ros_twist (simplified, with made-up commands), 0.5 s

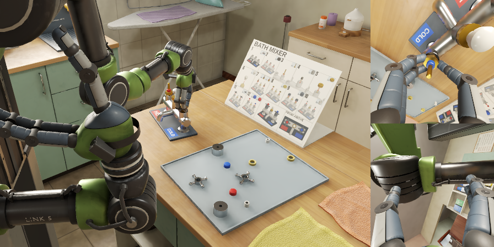R 76 -220 1464, -72 3 69, -69 2 -72, 126, tips 0 -75 146, 12 74 147, -12 74 147. L 356 566 973, -3 -6 -100, 49 87 -6, 17, tips 0 17 145, 12 -19 146, -12 -16 146. Base. Camera 220 -660 1666, 10 84 -53, 99 -11 0

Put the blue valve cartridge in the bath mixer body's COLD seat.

right_twist: {linear: {x: 0.001, y: 0.000, z: 0.000}, angular: {x: 0.00, y: 0.00, z: 0.00}}
right_gripper: {position: 0.126}
right_thumb: {thumb_x: 0.000, thumb_y: 0.000, thumb_z: 0.000}
right_index: {index_x: 0.000, index_y: 0.000, index_z: 0.000}
right_middle: {middle_x: 0.000, middle_y: 0.000, middle_z: 0.000}
left_twist: {linear: {x: -0.007, y: -0.001, z: -0.002}, angular: {x: 0.08, y: -0.03, z: 0.63}}
left_gripper: {position: 0.027}
left_thumb: {thumb_x: 0.000, thumb_y: 0.029, thumb_z: 0.006}
left_index: {index_x: 0.000, index_y: -0.033, index_z: 0.005}
left_middle: {middle_x: 0.000, middle_y: -0.017, middle_z: 0.000}
cmd_vel: {linear: {x: 0.000, y: 0.000}, angular: {z: 0.000}}
